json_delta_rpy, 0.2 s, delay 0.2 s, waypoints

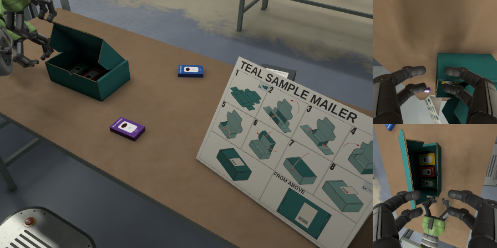R 393 32 1027, 31 0 -95, -95 0 -31, 47, tips 18 -32 131, 18 31 131, -18 32 130, -18 -32 131. L 427 131 859, 0 -55 -84, 100 0 0, 32, tips 18 24 130, 18 -24 130, -18 -24 131, -18 24 130. Base. Camera -188 -825 1494, 64 39 -67, 52 -85 0

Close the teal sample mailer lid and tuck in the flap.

{"right": {"position": {"x": -0.6, "y": -1.8, "z": -18.0}, "rotation": {"roll": 0.1, "pitch": -0.1, "yaw": -0.3}, "thumb": {"thumb_x": 0.0, "thumb_y": 0.8, "thumb_z": -0.2}, "index": {"index_x": 0.0, "index_y": 0.1, "index_z": -0.1}, "middle": {"middle_x": 0.0, "middle_y": -0.1, "middle_z": 0.8}, "ring": {"ring_x": 0.0, "ring_y": 0.2, "ring_z": 0.4}}, "left": {"position": {"x": 4.5, "y": -3.9, "z": -14.3}, "rotation": {"roll": 0.2, "pitch": -0.2, "yaw": 0.9}, "grip": 0.26, "thumb": {"thumb_x": 0.2, "thumb_y": -0.3, "thumb_z": -0.1}, "index": {"index_x": 0.0, "index_y": -0.1, "index_z": -0.1}, "middle": {"middle_x": 0.0, "middle_y": 0.4, "middle_z": -0.2}, "ring": {"ring_x": 0.0, "ring_y": 0.2, "ring_z": 0.1}}, "base": {"forward": -0.1, "left": 0.7, "turn_left": 0.0}}
